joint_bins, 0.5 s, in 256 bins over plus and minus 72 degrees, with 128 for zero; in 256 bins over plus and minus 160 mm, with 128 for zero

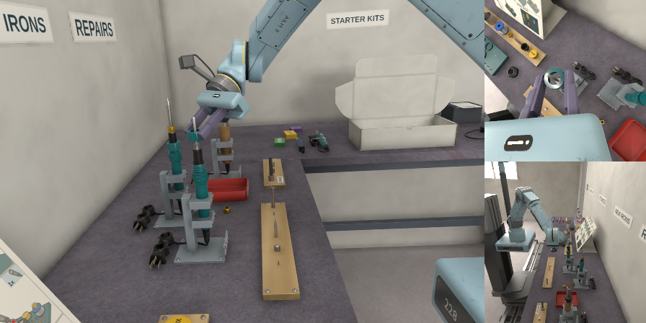R joints 54 43 9 88 31 81 31, 544 -317 252, 55 60 -58, 74 -67 1, 30. Torso joints 483. Base. Camera 411 347 404, 6 -95 -31, -100 -4 -7

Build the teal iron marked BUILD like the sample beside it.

130 134 131 130 130 121 125 5 128 128 128 128
